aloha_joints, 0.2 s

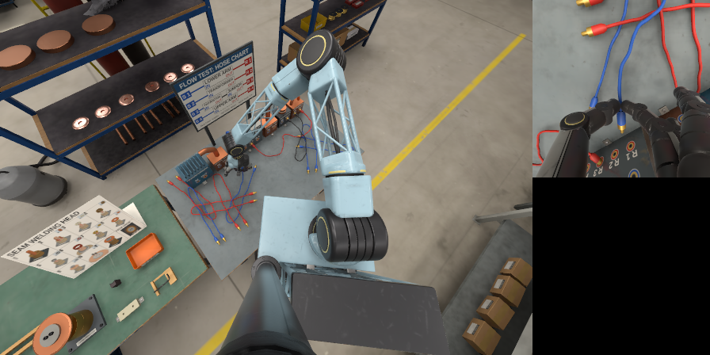R joints -8 72 47 116 -90 44 20, 434 398 91, 0 0 -100, -11 99 0, 0, tips 0 -13 176, 30 95 177, 0 9 178, -30 95 176. Torso joints 783. Base. Head 5 68. Camera -3 209 1059, 38 4 -92, 10 -100 0
[-0.132, 1.250, 0.814, 2.024, -1.576, 0.766, 0.349, 0.00, 0.000, -0.013, 0.176, 0.030, 0.095, 0.177, 0.000, 0.009, 0.178, -0.030, 0.095, 0.176, 0.783, 0.000, 0.000, 0.000, 0.095, 1.179]

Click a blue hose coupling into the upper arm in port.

[-0.133, 1.250, 0.814, 2.023, -1.576, 0.767, 0.348, 0.00, 0.000, 0.009, 0.165, 0.030, 0.095, 0.177, 0.000, -0.024, 0.159, -0.030, 0.095, 0.176, 0.783, 0.000, 0.000, 0.000, 0.093, 1.178]
